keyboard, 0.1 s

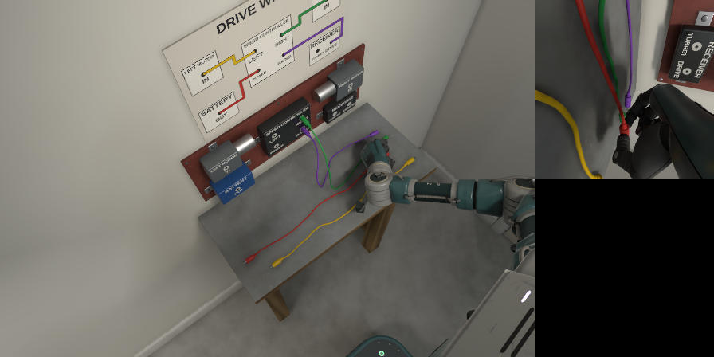R 229 1088 616, 64 60 48, -60 0 80, 2, tips 18 34 106, 19 58 108, 6 44 68, -10 40 60, -21 39 55. Base. Camera 1112, -10 89 45, 99 12 0

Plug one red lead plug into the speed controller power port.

> x2
